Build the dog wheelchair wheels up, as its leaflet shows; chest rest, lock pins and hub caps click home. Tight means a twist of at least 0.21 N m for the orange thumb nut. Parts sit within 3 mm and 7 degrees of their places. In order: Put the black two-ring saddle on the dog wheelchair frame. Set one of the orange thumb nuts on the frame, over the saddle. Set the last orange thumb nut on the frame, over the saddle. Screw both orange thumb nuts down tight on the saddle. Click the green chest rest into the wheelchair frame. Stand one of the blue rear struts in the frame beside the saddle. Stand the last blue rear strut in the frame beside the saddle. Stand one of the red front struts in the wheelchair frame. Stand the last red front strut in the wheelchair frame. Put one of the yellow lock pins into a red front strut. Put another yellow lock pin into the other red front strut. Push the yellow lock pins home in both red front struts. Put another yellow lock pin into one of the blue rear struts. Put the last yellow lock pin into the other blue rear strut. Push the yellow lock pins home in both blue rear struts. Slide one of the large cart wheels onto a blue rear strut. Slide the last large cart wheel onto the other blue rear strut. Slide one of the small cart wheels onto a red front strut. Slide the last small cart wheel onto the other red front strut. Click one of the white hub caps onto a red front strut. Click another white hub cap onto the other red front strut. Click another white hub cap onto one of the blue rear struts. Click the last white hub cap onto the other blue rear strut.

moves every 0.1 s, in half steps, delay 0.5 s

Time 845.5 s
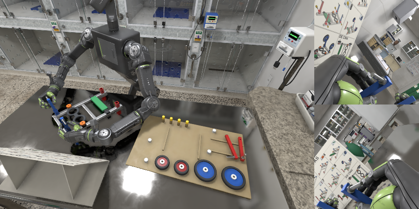C543 R349658417569503428428503431032t515521624i525567625m507568625r490541558l478541552e324657543 L384659381429501570570500571030t515475625i524430625m507430626r490457557l478459552e491656416

Lr500500502
R500498504r500500502l500500501 L502496501r500499502
R496496507 L505496498
R493494510r500500502 L509494496
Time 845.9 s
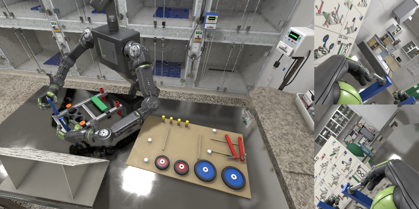C543 R349658417569503428428502431038t515520624i524573626m506573625r490540562l479540558e324657543 L385659381429501570570500571037t515480625i523427625m507427626r490461562l478460557e491656416

R487486516503502499500 L514490489499498497500
R481476524505504498500 L519484485499496493500
R473454531514512498500 L523474480498490486500
R470432536526520498500e451412526 L526462480498484477500
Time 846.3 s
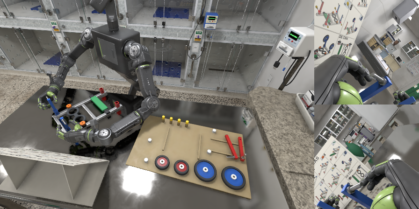C543 R349658417569503428428502431037t515521624i524573626m507573625r490540565l479539559e324657544 L385659381429501570570500571037t515480625i523427625m507427626r490460565l479461559e492656416

R470410536535528498500e448390514 L528448481499478466500
R475396532540532496500 L526436484499474459500
R486390520543532495500 L522434487499472457500
R496394507543530495500 L519436489500472460500
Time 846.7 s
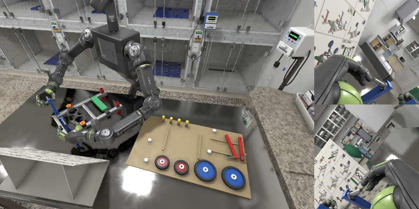C543 R343651422564509424423509437037t515521624i524573626m507573625r491540566l479539560e319649548 L389655376425507566566494575037t515480625i523427625m507427626r490460566l479461559e496652414

R510414489543530495500e487424397 L512442495500470460500
R522442475543530495500e502428373 L505450498499470457500
R527488469543532495500 L500472500498470456500e478460482
R525536472542532497500 L498504504499470459500
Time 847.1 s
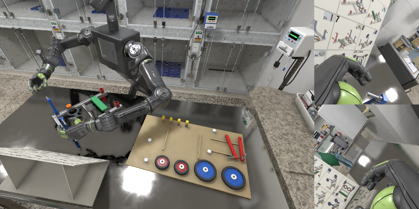C543 R338630428545531416411528463037t515521624i524573626m507573625r491540566l479539560e309626547 L394643372420531551546478586037t515480625i523427625m507427626r490460566l479461559e509629409

R517550480532526498500 L495516504498476468500
R509546491523516498500 L495522504498484477500
R503526499512508499500 L496512507499492488500
R501508503503504499500
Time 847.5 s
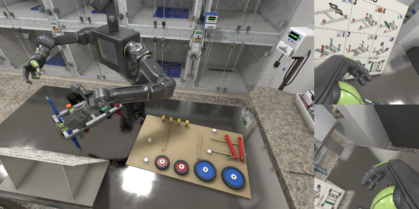C543 R340622424530554421408537491037t515521624i524573626m507573625r491540566l479539560e309612523 L395636371423554535521470593037t515480625i523427625m507427626r490460566l479461559e508616405

hold
hold
hold
hold
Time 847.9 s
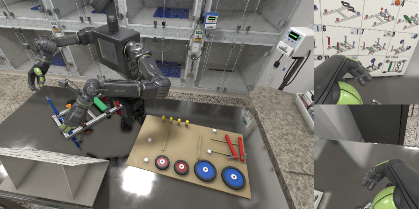C543 R342632421519568429408538511037t515521624i524573626m507573625r491540566l479539560e313612511 L395641371430567525503468595037t515480625i523427625m507427626r490460566l479461559e503614403

hold
R499498502 L498498504
hold
hold
